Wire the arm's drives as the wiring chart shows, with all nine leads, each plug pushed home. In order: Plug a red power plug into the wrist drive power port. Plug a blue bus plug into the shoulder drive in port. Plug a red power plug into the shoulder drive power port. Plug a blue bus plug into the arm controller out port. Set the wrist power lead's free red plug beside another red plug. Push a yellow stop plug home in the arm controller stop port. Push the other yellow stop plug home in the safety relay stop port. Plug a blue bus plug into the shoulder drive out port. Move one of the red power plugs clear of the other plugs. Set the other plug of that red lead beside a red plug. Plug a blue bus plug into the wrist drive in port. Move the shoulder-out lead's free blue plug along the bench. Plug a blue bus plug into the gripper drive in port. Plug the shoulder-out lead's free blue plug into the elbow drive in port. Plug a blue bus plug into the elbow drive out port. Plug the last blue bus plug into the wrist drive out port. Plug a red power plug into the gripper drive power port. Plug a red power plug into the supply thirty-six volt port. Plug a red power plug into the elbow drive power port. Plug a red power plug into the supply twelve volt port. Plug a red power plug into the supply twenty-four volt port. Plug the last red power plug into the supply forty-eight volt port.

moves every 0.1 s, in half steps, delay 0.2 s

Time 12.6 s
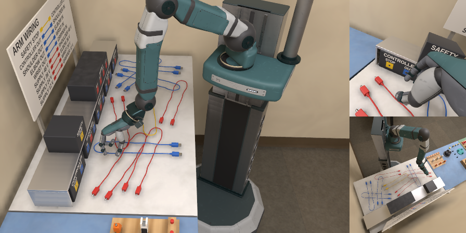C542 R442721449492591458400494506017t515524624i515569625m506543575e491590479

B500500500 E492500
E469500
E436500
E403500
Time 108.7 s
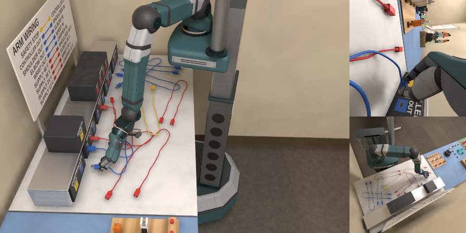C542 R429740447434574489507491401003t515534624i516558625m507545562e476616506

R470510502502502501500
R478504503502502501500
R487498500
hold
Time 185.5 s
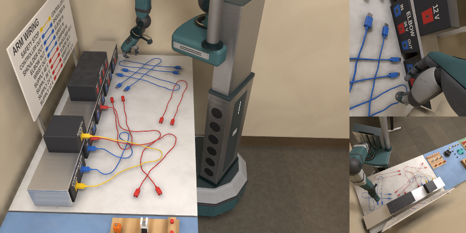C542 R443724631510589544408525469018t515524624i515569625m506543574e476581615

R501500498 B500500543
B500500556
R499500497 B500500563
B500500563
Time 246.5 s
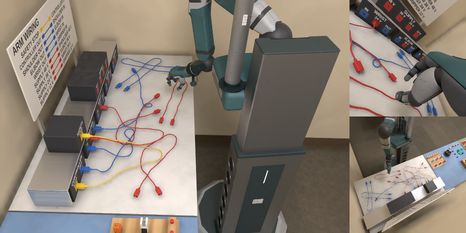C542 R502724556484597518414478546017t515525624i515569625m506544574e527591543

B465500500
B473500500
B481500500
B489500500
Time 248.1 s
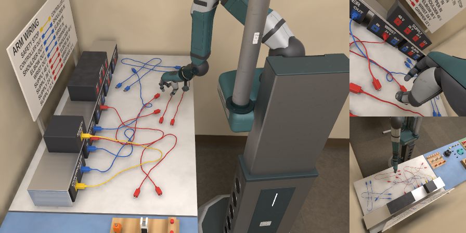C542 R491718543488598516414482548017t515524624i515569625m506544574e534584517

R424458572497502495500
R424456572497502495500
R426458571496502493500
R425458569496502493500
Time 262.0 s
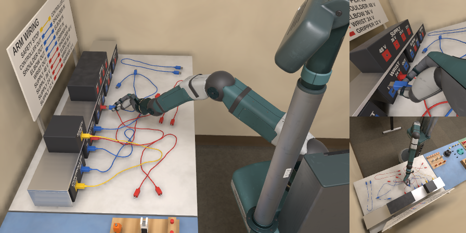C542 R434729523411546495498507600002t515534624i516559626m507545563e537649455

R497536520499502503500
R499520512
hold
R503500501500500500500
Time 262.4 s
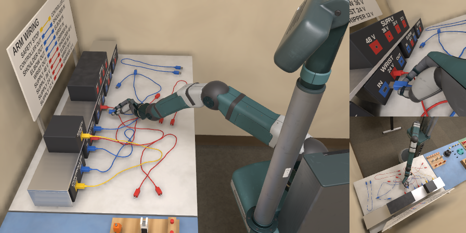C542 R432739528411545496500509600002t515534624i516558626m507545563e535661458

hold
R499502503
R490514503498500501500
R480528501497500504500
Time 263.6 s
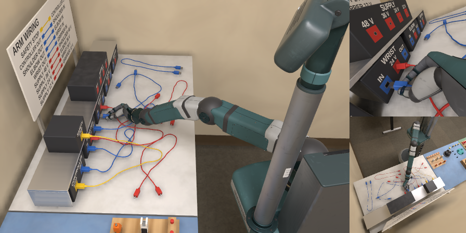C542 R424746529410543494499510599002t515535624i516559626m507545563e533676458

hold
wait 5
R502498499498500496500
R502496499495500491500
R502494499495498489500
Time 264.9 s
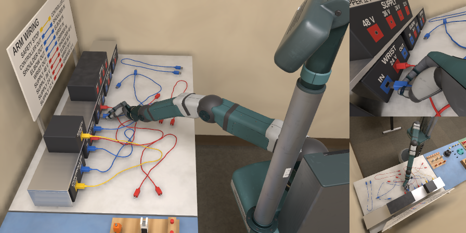C542 R424745529413548492499514599002t515535624i516559626m507545563e533674458

R500500500500500500500
hold
R496500502
R495498503
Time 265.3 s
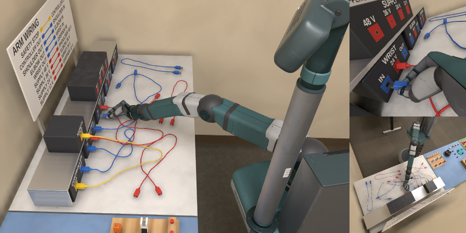C542 R424745529413549492499514599002t515535624i516559626m507545563e533674458

R494498501
R493498499
R493498499
R494500501500500500500
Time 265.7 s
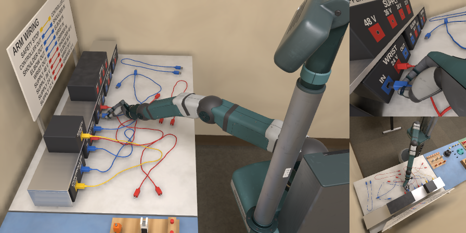C542 R423745529414549492499514599002t515535624i516559626m507545563e532675457

R496502502
R496502502
R496500500
R495494498
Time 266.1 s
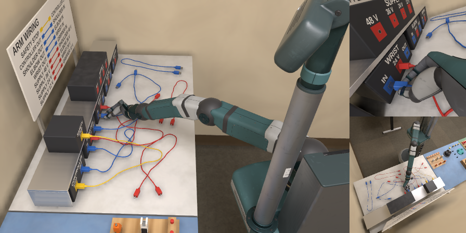C542 R422745529414549491498514599002t514534624i516558626m507545563e532677457

R495492496
R496492493
R496494493t507533484i507466482
R496494493500500500500
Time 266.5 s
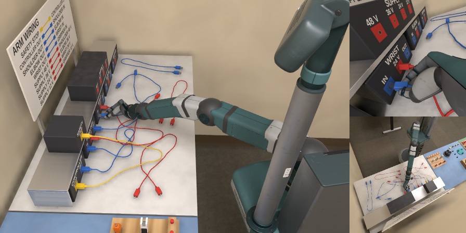C542 R422744529414549491498514599002t513535624i516558626m507545563e532677457

R496492493
R495490491
hold
hold
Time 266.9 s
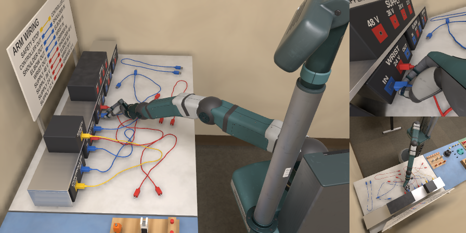C542 R422744529414550491498515599002t513535624i516559626m507545563e532676457

hold
hold
R492496493
R488496490501498502500
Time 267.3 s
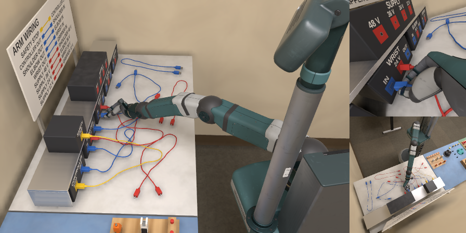C542 R422743529414550491498515599002t514535624i516559626m507545563e532675457

R484494486
R479492486
R478494489t508533485
R481498490498498501500
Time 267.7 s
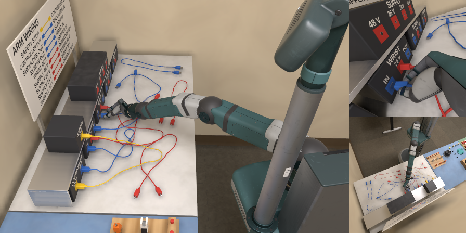C542 R422743528414550491498515599002t513535624i516559626m507545563e532675457

R484498490
R479498490
R477498490
R478498491t507530486
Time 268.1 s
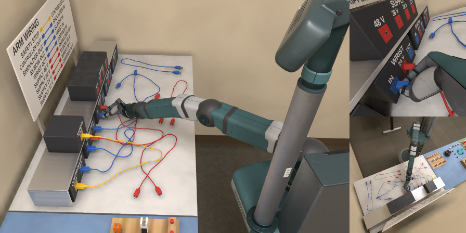C542 R420743528414549490498515599000t513538623i516557626m507545563e532678456

hold
R486498491
R488498490
R494498492
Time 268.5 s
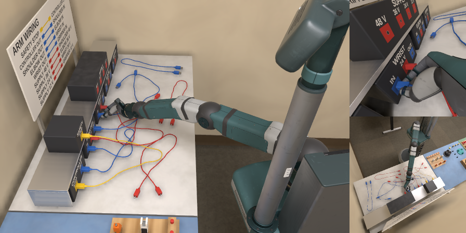C542 R419743528414549490497516599000t512536624i516557626m507545563e532681456

R496500493
hold
hold
R500500500500500500500
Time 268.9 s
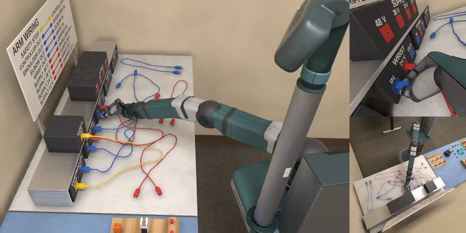C542 R419743528413549490497515599001t512536624i516558626m507545563e532679456

hold
hold
Rt506533484
Rt505529488i506471486
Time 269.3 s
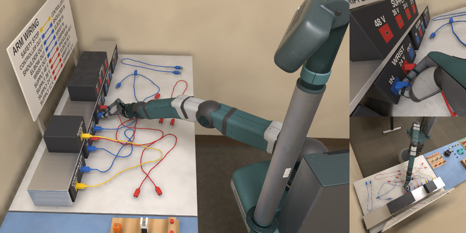C542 R419743528413549490498515599002t513535624i516558626m507545563e532679456

Rt502513496i502487496
Rt500499500i500501500
Rt500498500i500503500
R498500496t501496500i500504500
Rt502489499i500511499m500500502
Rt502491500i499511499m500499507
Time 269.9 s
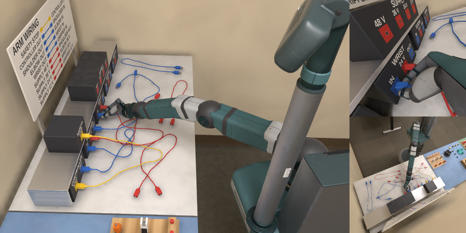C542 R419743528413549490498515599006t512532625i516561626m507545563e532679456

Rt501494500i499507499m500500505
Rt501499500i500501500m500500506
Ri500498500m500500505
R503498501m500500502
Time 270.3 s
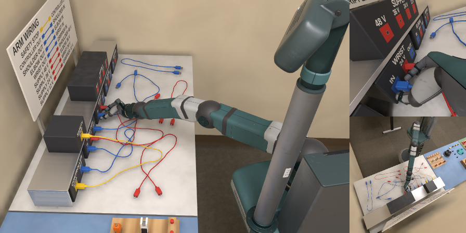C542 R419743528413549490497515599019t514523624i515571625m507544568e532679456

R521490498m500500502
R548478493502502499500m499500502
R562450490506500495500
R561426491513494486500
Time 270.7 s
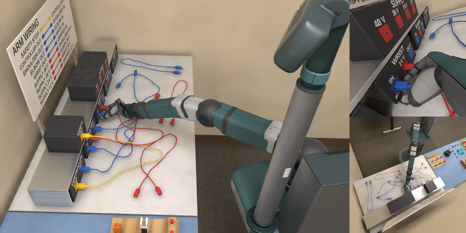C542 R420742528413549491498515599018t515524624i515570625m507544572e532675457

R547414491523484475500m500500501
R535416489532476466500
R530418489536472461500
R528422488536470461500
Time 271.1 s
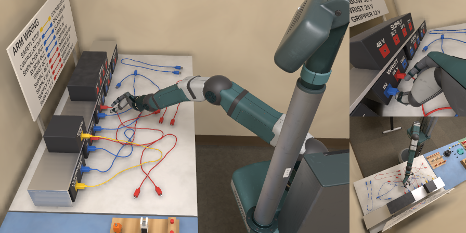C542 R433729526419558492494505600018t515524624i515570625m506544574e537651456

R523428488533472463500
R520440490526474468500
R512462494517484480500
hold
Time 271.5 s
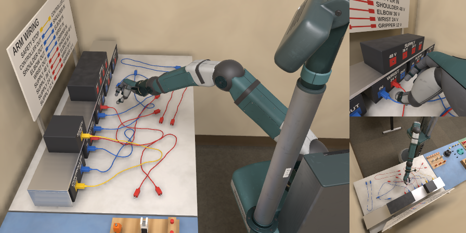C542 R440713524438579495472484595018t515524624i515570625m506544574e543635453

R499498498
R499500498500500500500
hold
R500500500
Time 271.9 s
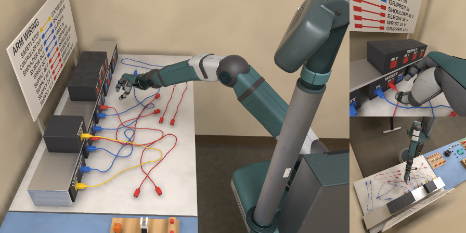C542 R442709524446584497464479591018t515524624i515570625m506544574e544631451

B504500500
B512500501
B522500500
B531500499
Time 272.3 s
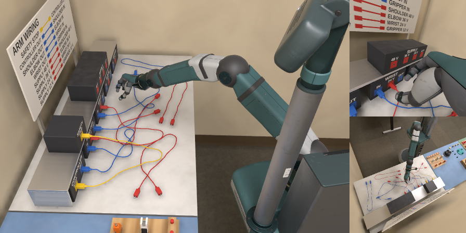C542 R442709524446584497464479591018t515524624i515570625m506544574e544631452

B540500499
B548500500
B555500500
B561500500
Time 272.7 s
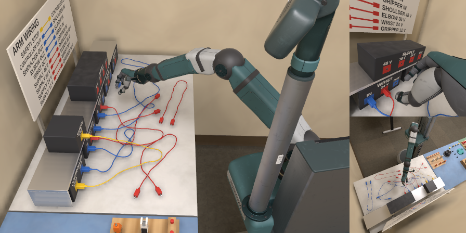C542 R439709536446584497464479591018t515524624i515570625m506544574e542631464

B565500500
B568500500
B570500500
B571500501
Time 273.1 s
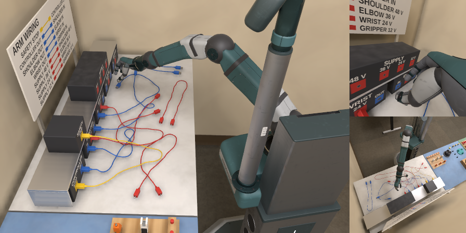C542 R435709561446584497463479591018t515524624i515570625m506544574e538631489

B569500501
B567500501
B562500501
B556500500
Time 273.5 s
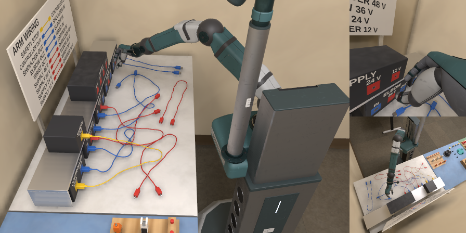C542 R429709590446584497463479591018t515524624i515570625m506544574e532631518

B550500500
B542500500
B534500501
B525500500
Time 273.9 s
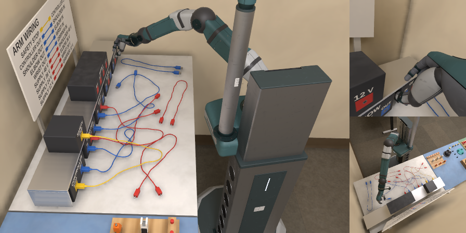C542 R425709614446584497463479591018t515524624i515570625m506544574e528631542

B514500500
hold
hold
hold
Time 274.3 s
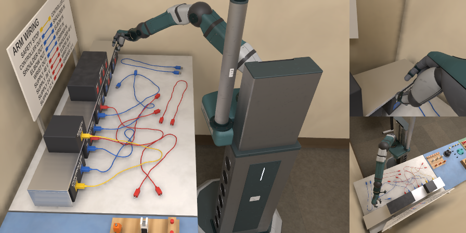C542 R423709625446584497463480591018t515524624i515570625m506544574e526631553

hold
R512512496513488487500
R522524491528474470500
R527530491534468465500
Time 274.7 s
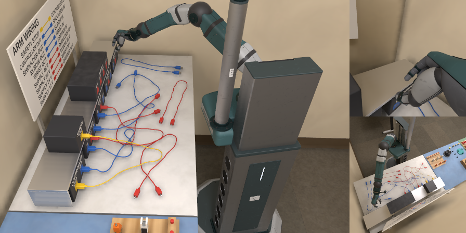C542 R423709625446584497463479591018t515524624i515570625m506544574e526631553

R527532491534468465500
R529532490532466466500
R528532488532466466500
R528532488532466466500
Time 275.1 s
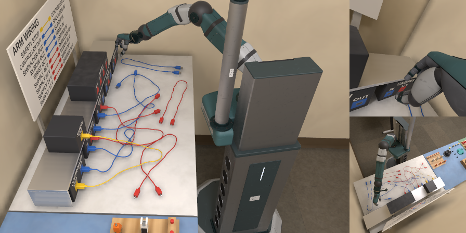C542 R429715623465593508440472575018t515524624i515570625m506544574e527630553

R528532488530466467500
R528532488530464467500
R529534490530464467500
R529534492530464467500
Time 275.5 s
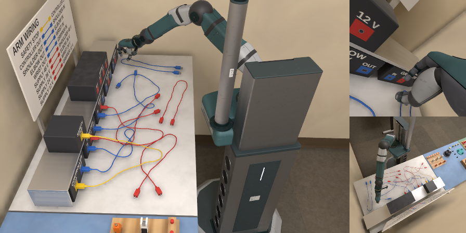C542 R436722622485596524417474550018t515524624i515570625m506544574e527630552

R531534491530464467500
R530534489528462468500
R529532490526466471500
R517520494516478483500
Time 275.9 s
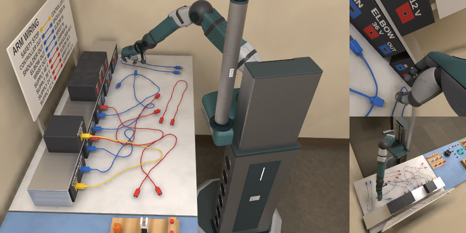C542 R442729620498590544403488520018t515524624i515570625m506544574e527629552

R508506498505492493500
hold
hold
R502522508501500502500t500505500i500495500
